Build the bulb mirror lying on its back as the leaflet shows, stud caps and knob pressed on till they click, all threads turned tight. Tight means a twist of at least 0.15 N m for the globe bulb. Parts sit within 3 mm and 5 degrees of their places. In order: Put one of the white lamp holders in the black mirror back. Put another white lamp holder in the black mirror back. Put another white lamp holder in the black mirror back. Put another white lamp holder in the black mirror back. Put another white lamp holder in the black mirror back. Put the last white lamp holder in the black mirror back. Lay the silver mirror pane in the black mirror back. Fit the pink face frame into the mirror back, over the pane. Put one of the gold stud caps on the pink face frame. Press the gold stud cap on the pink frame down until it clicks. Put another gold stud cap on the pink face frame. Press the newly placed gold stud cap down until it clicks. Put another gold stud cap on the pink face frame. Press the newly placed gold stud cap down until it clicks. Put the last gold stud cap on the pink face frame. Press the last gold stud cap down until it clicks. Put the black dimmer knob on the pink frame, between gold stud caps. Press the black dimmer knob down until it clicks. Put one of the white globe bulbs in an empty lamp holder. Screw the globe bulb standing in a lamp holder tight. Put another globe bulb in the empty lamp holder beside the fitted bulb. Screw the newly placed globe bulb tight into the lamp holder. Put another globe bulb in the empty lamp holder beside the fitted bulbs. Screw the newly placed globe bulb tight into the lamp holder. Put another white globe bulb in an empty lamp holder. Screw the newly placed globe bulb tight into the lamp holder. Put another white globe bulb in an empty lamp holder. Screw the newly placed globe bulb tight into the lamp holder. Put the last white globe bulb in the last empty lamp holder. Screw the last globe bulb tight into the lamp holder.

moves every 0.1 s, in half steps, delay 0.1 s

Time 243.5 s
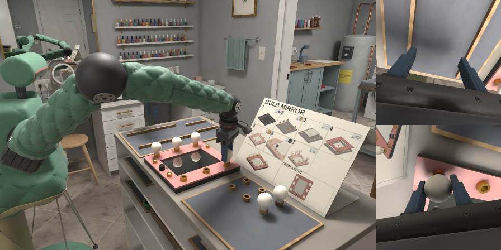C520 R536627485500600501432500427043e444527407 L453611572500600500553500415078e391579679

R497498501498614499510
R497498501500580500500
R498496499500538500500
hold
R496496501
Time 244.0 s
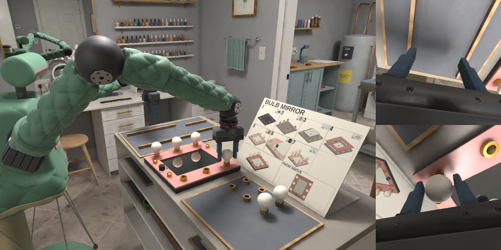C520 R537627484500600500403500477053e442521414 L453611572500600500553500415078e391579679

hold
hold
hold
hold
R498496499500454500500e520526496
